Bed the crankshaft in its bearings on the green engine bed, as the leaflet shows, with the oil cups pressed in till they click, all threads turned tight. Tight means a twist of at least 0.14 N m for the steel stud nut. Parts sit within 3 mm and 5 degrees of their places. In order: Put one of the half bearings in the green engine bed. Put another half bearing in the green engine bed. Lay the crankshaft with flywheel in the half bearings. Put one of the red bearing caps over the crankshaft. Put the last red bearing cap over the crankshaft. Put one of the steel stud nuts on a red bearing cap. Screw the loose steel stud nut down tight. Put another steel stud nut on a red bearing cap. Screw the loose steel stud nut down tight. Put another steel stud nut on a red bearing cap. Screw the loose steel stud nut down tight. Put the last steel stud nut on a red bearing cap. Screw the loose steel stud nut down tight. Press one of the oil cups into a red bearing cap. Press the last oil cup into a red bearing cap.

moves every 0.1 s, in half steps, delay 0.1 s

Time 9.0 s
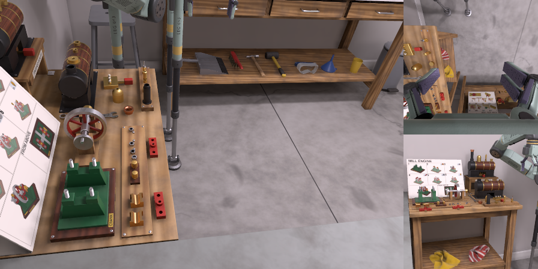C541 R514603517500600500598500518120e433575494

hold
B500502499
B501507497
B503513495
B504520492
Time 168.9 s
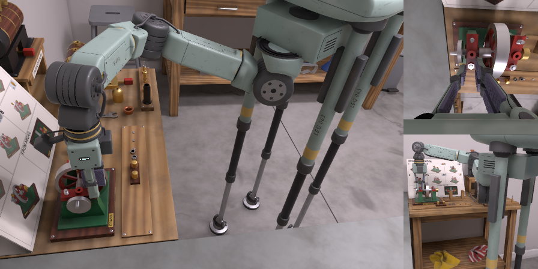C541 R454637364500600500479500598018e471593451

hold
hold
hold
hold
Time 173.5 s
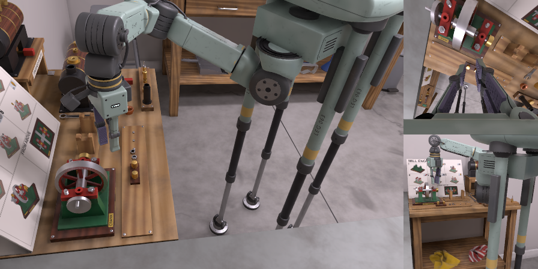C541 R460630392499600500433500575021e476591478

R514560571501434497500e523520577
R515562572502434499500
R515558568502438499500e525530569
R514556562502442499500e531516563
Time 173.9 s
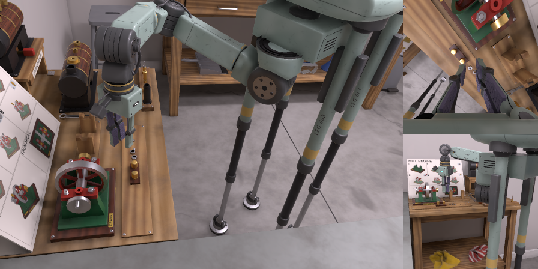C541 R463642407499600500407499536021e481597494

R510550552502452499500e526518552
R508544537500464500500
R504542523499478498500
R502532511500490500500
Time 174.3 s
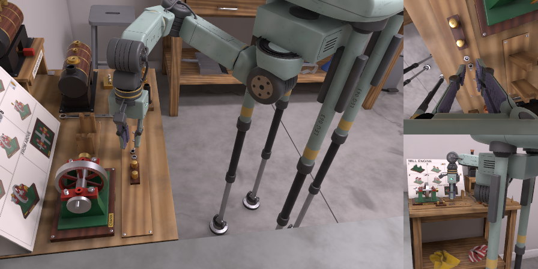C541 R465651415500600500401500511021e485600502

R500520504
R500510500
hold
hold
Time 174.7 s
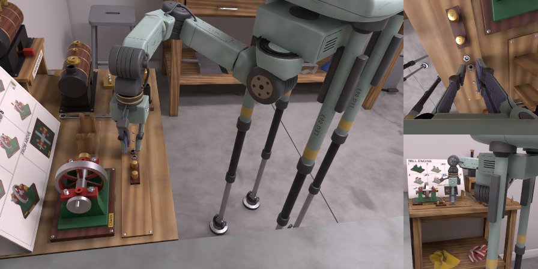C541 R465655416500600500400500508021e485603503

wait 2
R500502500500498500500
R500504500500494500500
R500508500500492500500
R500510500500492500500
R500512500
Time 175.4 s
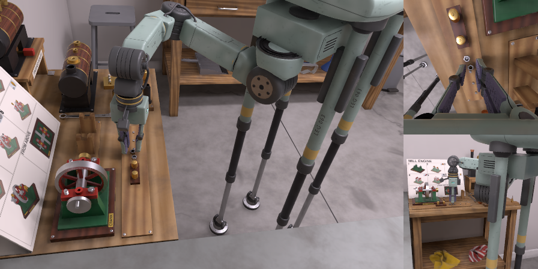C541 R465656416499600500400500504021e485604503

R501512502500496500500
R501512502
R500512500
R499508498
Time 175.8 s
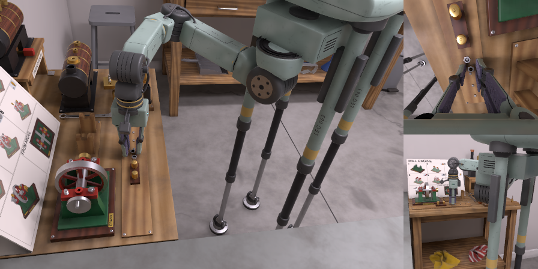C541 R465658416500600500400500502021e485606504

R500504500
hold
hold
R500500500500500500489
hold
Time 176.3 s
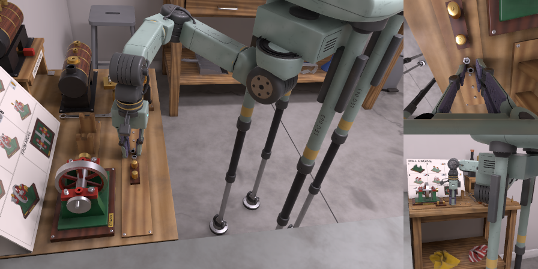C541 R465659416499600500400500502021e485606504

hold
hold
hold
hold
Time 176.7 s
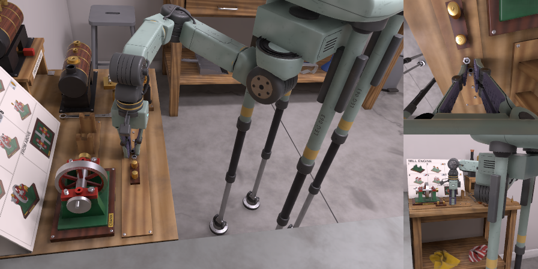C541 R465660416499600500400499502013e485606504

R500488500500500500497
R499474498
R496454489500504500500
R488438477500508500500
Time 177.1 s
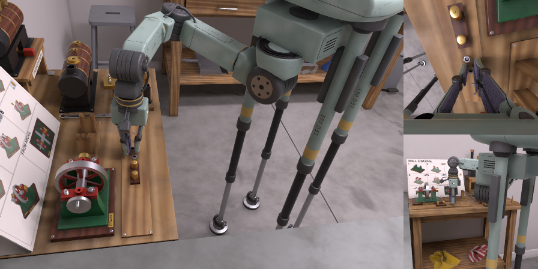C541 R465656416500600500400500502012e485605504

R481428456500516500500
R473424439500524500500
R468426431502528499500
R465426425500530500500
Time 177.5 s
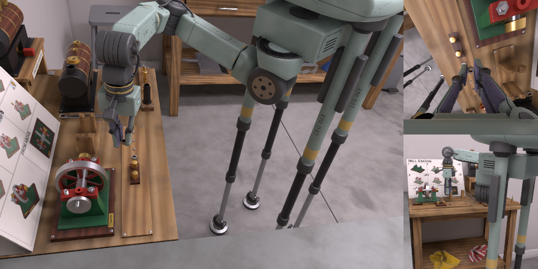C541 R460641406500600500401500515012e482596494

R465430421500528500500
R464436419500528500500
R459450412498530501500
R457466409498530501500
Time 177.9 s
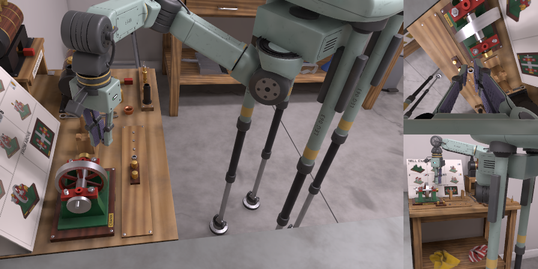C541 R452626389501600501407501536012e477586476

R456484407499528503500
R457498409499526503500
R462506420499524503500
R468512435499520503500
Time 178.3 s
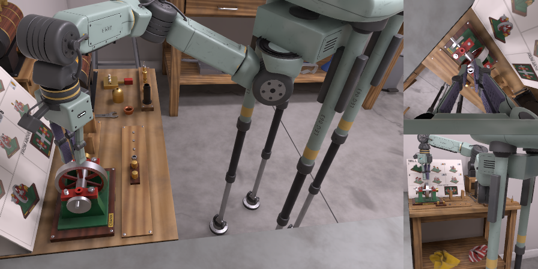C541 R443623368501600500417501556012e475583449

R479524457499512503500
R487534475498506501500
R494532490
R496522498500502500500
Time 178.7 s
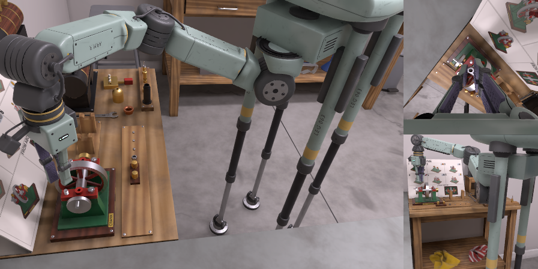C541 R440628361500600500421500561012e475585442

hold
hold
R500502500
hold
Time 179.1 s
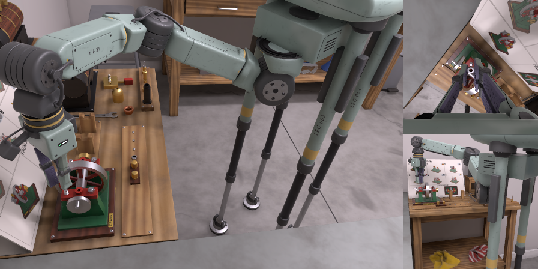C541 R440630361500600500421500561012e474587442

hold
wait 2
R500504500
R500508500
R498512501
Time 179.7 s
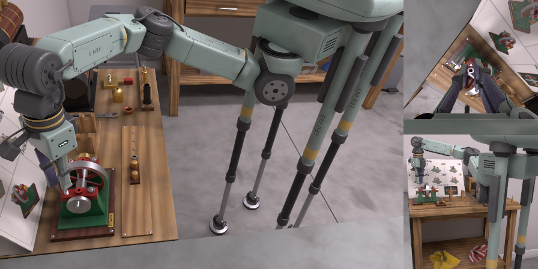C541 R440630361500600500421500561012e474587442

R498512501
R500512500
R500512500
R500512500
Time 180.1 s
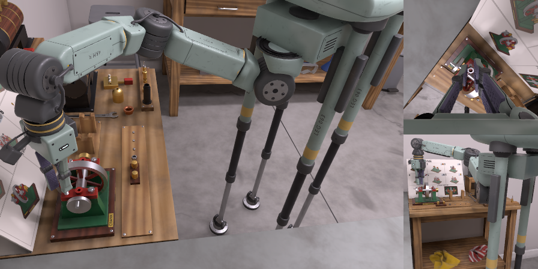C541 R439633361500600500421500561012e474588443

R500512500
R500512500
R500510500
R500508500
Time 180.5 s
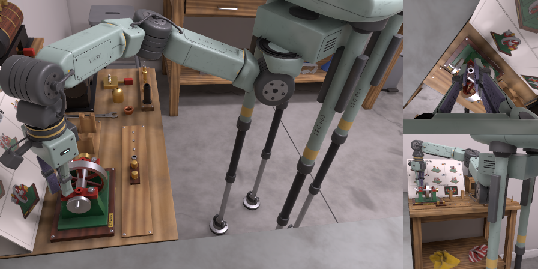C541 R439635361500600500421500561012e473589443

R500506500
hold
hold
R498502501500540500500
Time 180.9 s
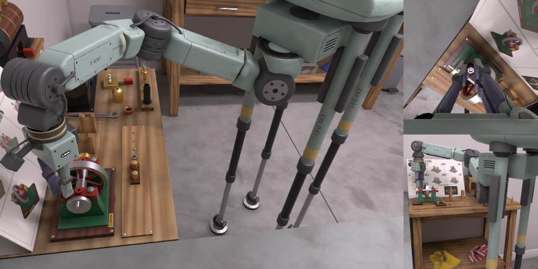C541 R439636361500600500421500561012e473590444

R498502501500580500500
R498502501500598500500
R499502503500594500500
R498502501501560502500
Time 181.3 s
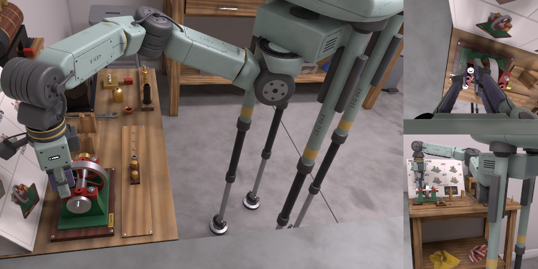C541 R439636361500600500464500593012e474588444

R500502500501518502505
R500502500500460500500
R501502497500412500500
R501500497500390500500
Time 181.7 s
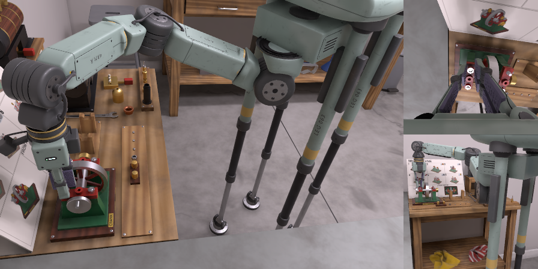C541 R439637361500600500453500588018e473588444

R502498496500392500500
R501496497500426500500
R498494497500470500492
R497496499500532500500
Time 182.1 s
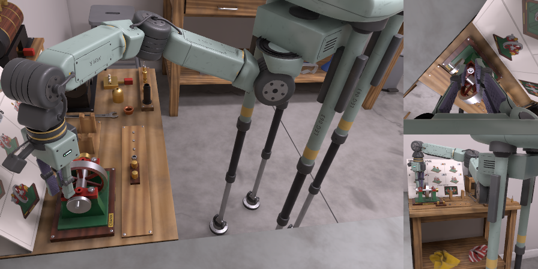C541 R439636361500600500415500552017e473590443

R498500501500584500500
R499500503500610500500
R499500503500608500500
R501500502500582500500
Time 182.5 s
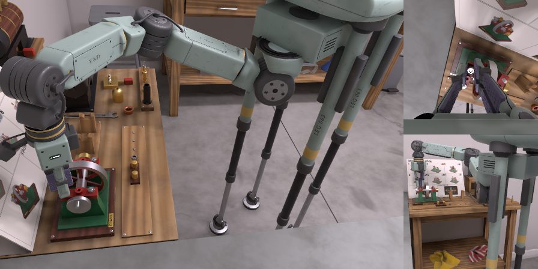C541 R439636361500600500458500591014e474588444

R500500500500548500510
R501500497502482499504
R502500496500422500500
R501500497500392500500
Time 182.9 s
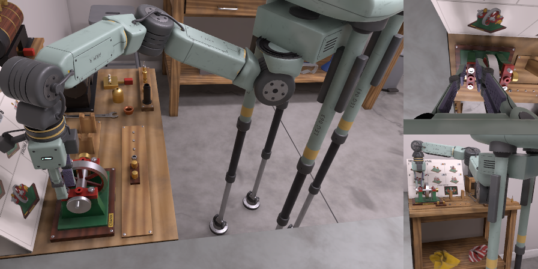C541 R439636361500600500461500592018e474587443

R500500500500392500500
R502500499500416500500
R502502499500452500492
R498500501500518500500
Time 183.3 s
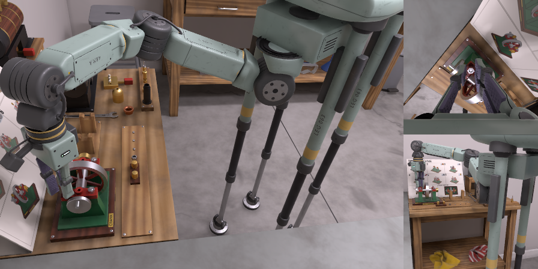C541 R439636361500600500417500556017e473590443

R498500501500578500500
R498500501500610500500
R499500503500610500500
R500500500500586500500
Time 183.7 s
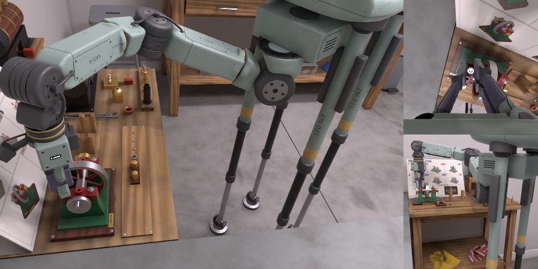C541 R439636361500600500466500594014e474587444

R500500500500548500510
R501498497500480500504
R501500497500422500500
R501500497500394500500
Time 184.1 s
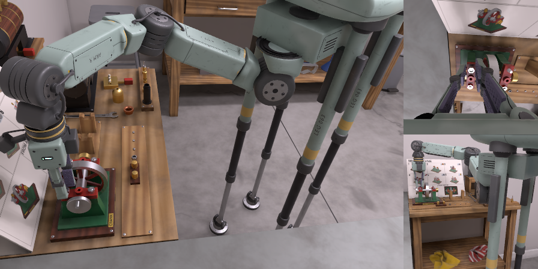C541 R439636361500600500460500592018e474587443

R502500499500392500500
R502500499500414500500
R500502500500454500492
R500500500500520500500
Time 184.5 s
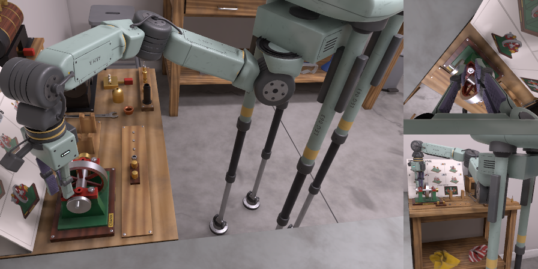C541 R439636360500600500416500554015e473590443

R498500501500578500500
R498500501500608500500
R498500501500608500496
R501500502500586500500
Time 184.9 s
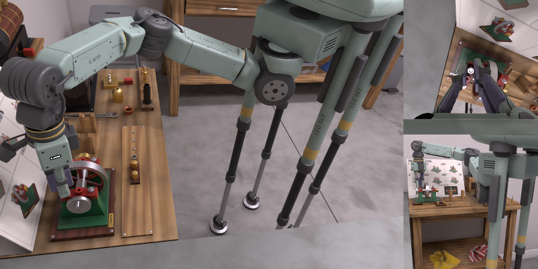C541 R439636361500600500457500590013e474588443

R500500500500548500510
R501500497500482500505
R502500496500422500500
R501500497500392500500
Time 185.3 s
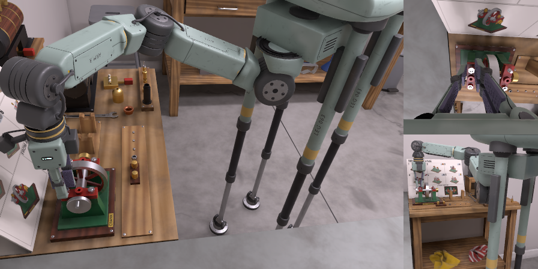C541 R439636361500600500460500592018e474587443

R502500499500392500500
R500500500500418500500
R500500500500454500492
R500500500500518500500
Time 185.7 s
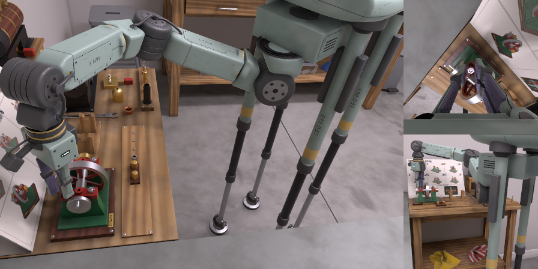C541 R439636361500600500417500556017e473590443

R498500501501578502500
R498500501500606500500
R499500503500608500500
R501500502500584500500
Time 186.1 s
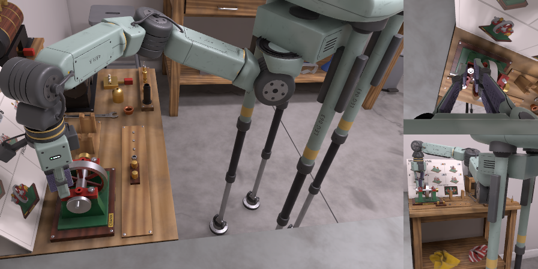C541 R439636361500600500457500590013e474588443

R500500500500550500510
R502500499500482500505
R502500496500420500500
R501500497500392500500
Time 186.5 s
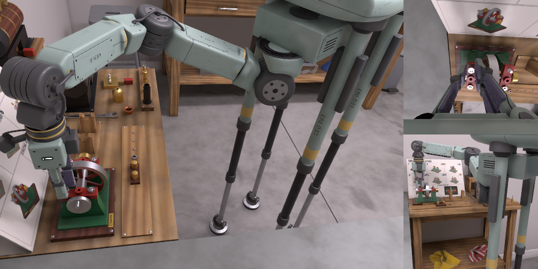C541 R439636361500600500460500592018e474587443

R501500497500394500492
R502500499500424500500
R502500499500460500500
R500500500500484500500
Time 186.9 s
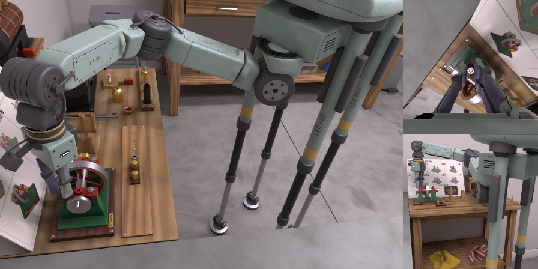C541 R439636361500600500418500557014e473590443

hold
hold
R498500501500544500500
R497500502500586500500
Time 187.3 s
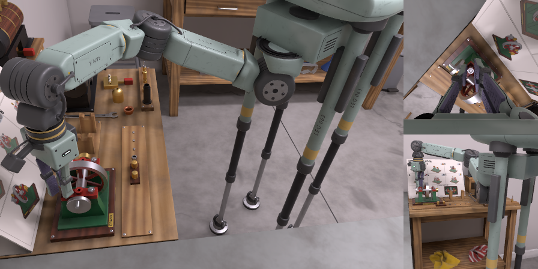C541 R439636361500600500418500557014e473590443

R498500504500606500500
R498500504500600500500
R499500503500574500500
R499500503500534500510
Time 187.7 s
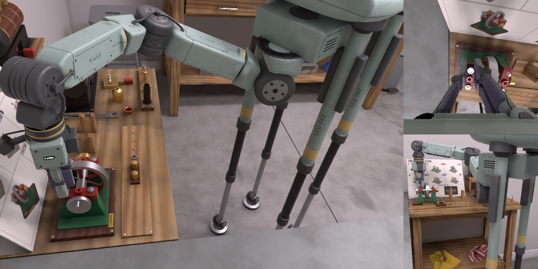C541 R439636361500600500480500598014e474586444

R500500500500476500504
R501500497500424500500
R501500495500398500500
R502500496500398500500
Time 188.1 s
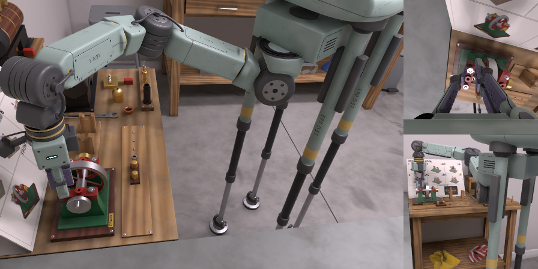C541 R439636361500600500443500582018e473588443

R503500498500422500500
R502502499500454500492
R500500500500516500500
R498500504500572500500
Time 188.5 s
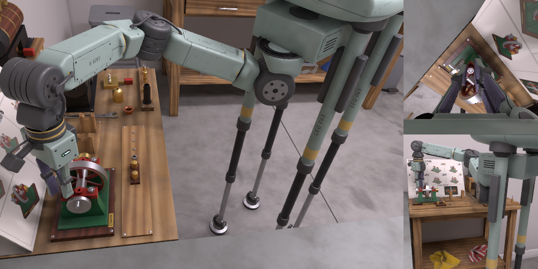C541 R439636361500600500418500557014e473590443

R497500502501602502500
R495500503501604502496
R497500502500584500500
R498500504500548500510
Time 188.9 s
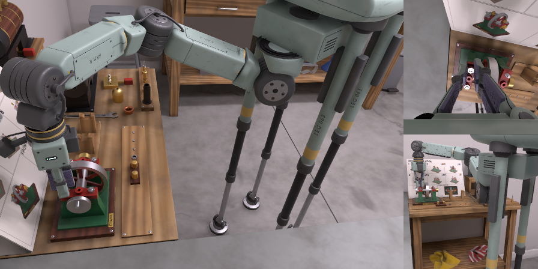C541 R439636361500600500471500596013e474587443

R498500501500484500505
R501500497500428500500
R502500496500400500500
R504500495500398500500
